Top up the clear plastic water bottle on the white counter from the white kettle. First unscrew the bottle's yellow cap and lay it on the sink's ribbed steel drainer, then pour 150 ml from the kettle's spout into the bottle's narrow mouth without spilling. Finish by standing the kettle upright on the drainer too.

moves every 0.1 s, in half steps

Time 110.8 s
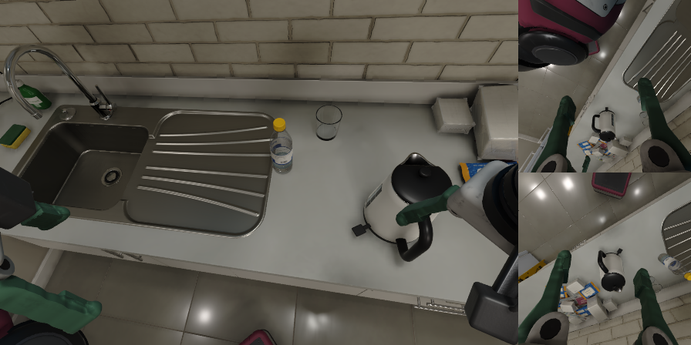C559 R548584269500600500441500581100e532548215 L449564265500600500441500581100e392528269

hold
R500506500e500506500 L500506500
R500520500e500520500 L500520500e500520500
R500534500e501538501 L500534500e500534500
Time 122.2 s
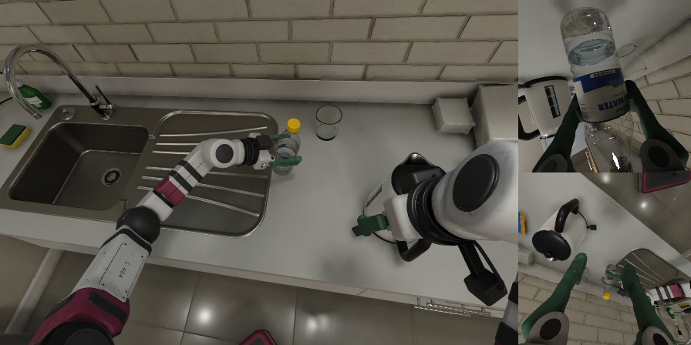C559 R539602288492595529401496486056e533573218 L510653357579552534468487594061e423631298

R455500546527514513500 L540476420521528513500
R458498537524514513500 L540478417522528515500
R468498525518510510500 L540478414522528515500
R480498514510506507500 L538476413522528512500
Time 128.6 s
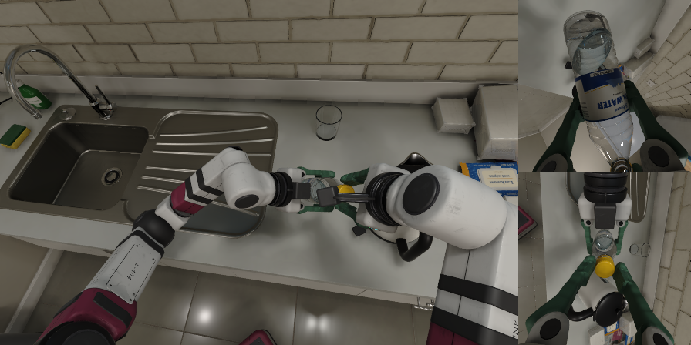C559 R529613304477585548524457587030e529579221 L527639318578558521510454588057e431634297

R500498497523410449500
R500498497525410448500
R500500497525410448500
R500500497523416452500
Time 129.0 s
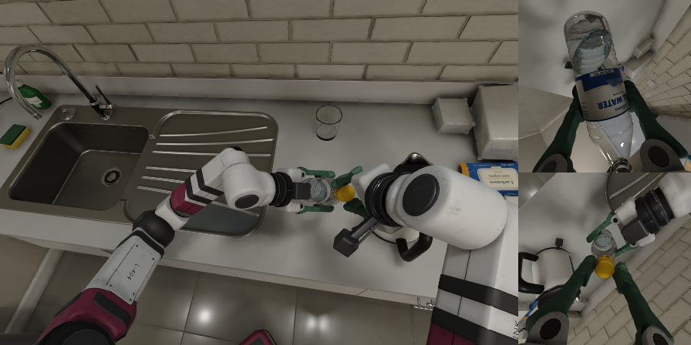C559 R529613304477585548448447567030e529580220 L527640318578558521510454588057e431634297

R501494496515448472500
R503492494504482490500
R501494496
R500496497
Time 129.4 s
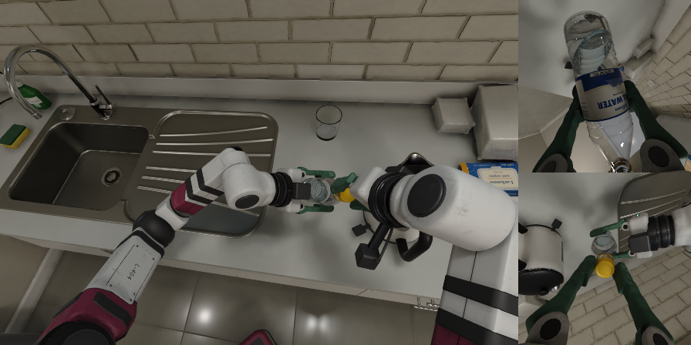C559 R530612303476584548427452549030e530580220 L527640318578558522511453588057e431634297

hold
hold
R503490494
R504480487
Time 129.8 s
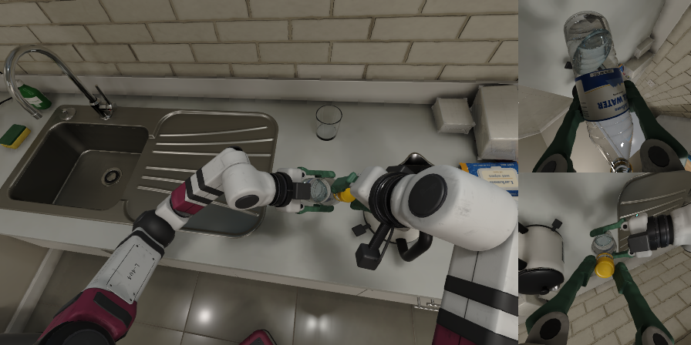C559 R530611303477584548428452549030e530580220 L527640318578558522511453588057e431634297

R505476485 L497502503
R506480486499506504500 L496508507500498500500
R503486492491530517500 L493514518497496497500
R500496497485554531500 L490518532494494494500
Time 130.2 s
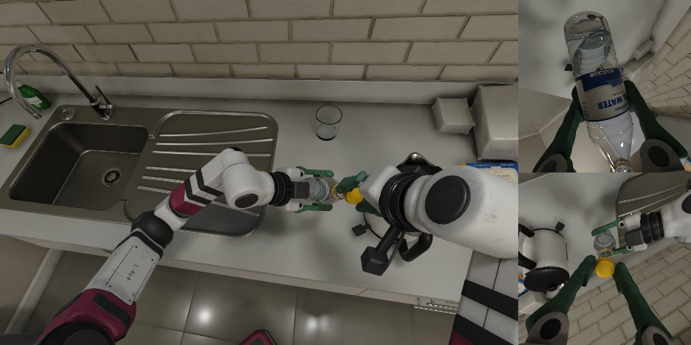C559 R531607300477584548436449558030e532581219 L526641320578558522509454588057e429634297

R499500501482566536500 L484520546489490491500
R499500501481568538500 L479522556485486490500
R499500499481568541500 L475520563485484487500
R499498499482568539500 L473518565485482487500
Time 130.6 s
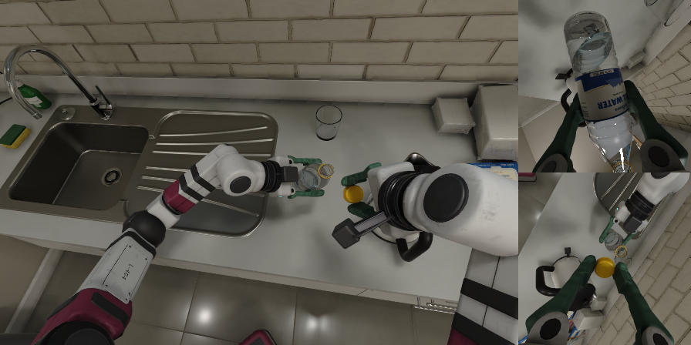C559 R531607300477585548489449585030e532581219 L522646332581554524497464593057e425633297

R500498497482568539500 L473516565483480486500
R500502497482564536500 L473516565483480486500
R500514500488542525500 L472518563483480486500
R501530501493520513500 L472518560483480486500
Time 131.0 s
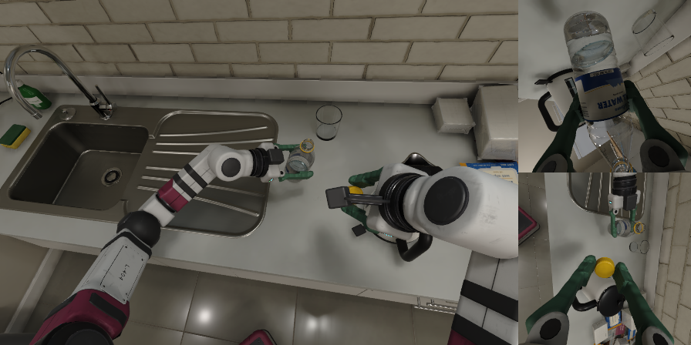C559 R531608300476584548539463584030e533582219 L515650347583548529480478595057e423633296

R503552503494516511500 L474518559485478487500
R503572503496522513500 L474516559485478487500
R504590501494526514500 L475516552486480488500
R504600499493526518500 L477518545489482488500
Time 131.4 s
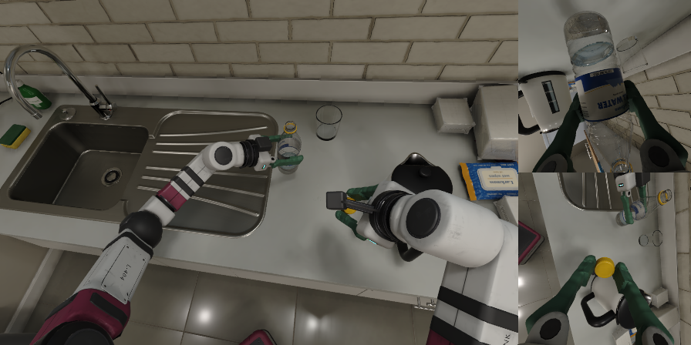C559 R531620301476584548553470579030e533594218 L510654359583544535466491593057e424633296

R501602496493528518500 L481518535490486490500
R499600496494530517500 L487520524493490493500
R497600491494530517500 L493522513497494497500
R496600487493530515500 L497522506499496499500
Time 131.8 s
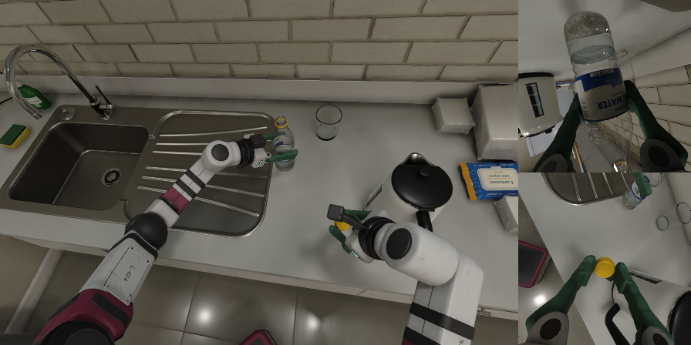C559 R531646300475583549574484565030e531610216 L506659366582541540457500590057e426635296

R493600487493530515500 L500520500
R492598486495530515500 L499516499
R489588486496526513500 L499510499
R490576487496522510500 L499506499
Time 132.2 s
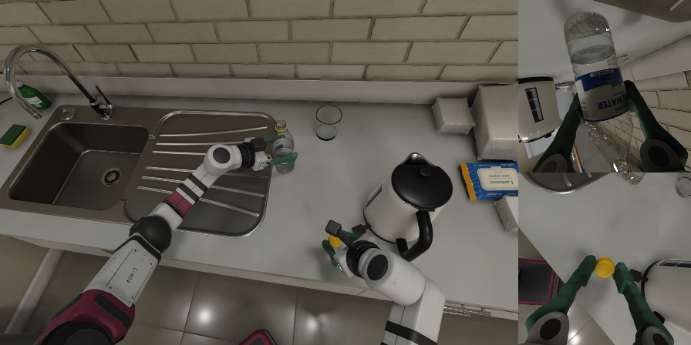C559 R530666298476583550587495549030e527624211 L506663366582541540456500590057e428637295

R494560491497514506500
R497546494500508503500 L501506499
R499534499
R500526500
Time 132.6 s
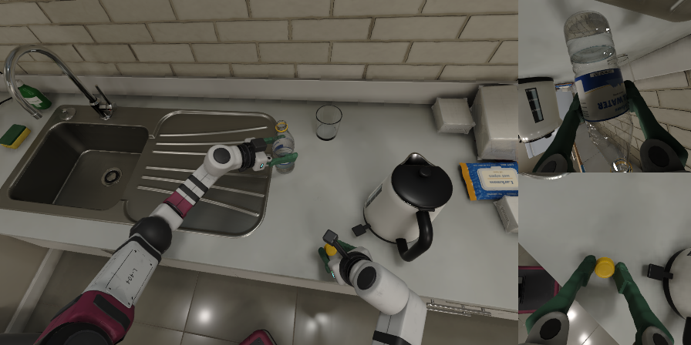C559 R529679296477583552591500540030e525628210 L506663366582541541456500590057e428637295

R501516501
R501510501
L499504499
hold
